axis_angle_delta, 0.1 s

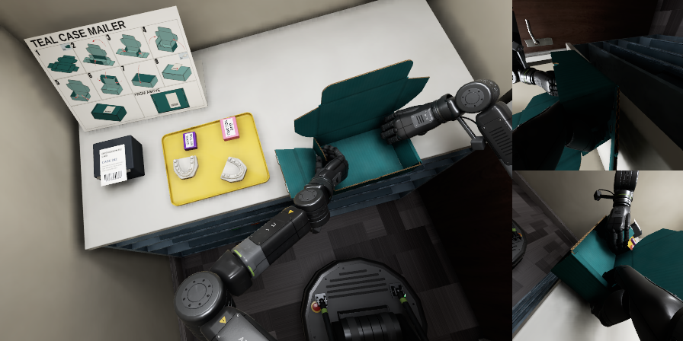R 555 -83 889, 21 3 -98, -15 99 0, 13, tips 15 38 121, 21 66 124, 4 66 123, -13 65 121, -28 70 109. L 526 137 888, 82 16 -56, -10 99 14, 0, tips 16 -39 124, 21 -53 125, 5 -51 124, -13 -47 121, -28 -51 109. Base. Camera 235 286 1704, 33 5 -94, -13 -99 -10

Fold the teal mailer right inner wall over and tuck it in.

right position: 0.0 0.0 0.0; rotation: -0.46 0.75 -0.48 0.1; gripper: 0.0; thumb: 0.3 2.6 -1.2; index: -0.1 -1.7 -0.5; middle: 0.0 -0.7 -0.2; ring: 0.1 -0.5 -0.1; little: 0.0 -0.4 0.0
left position: 0.1 0.1 -0.5; rotation: 0.18 -0.98 -0.08 1.4; thumb: 0.1 -1.5 -0.6; index: -0.1 1.0 -0.4; middle: -0.1 0.3 -0.1; ring: 0.0 0.1 -0.1; little: 0.0 -0.1 0.0
base: 0.0 0.0 0.0
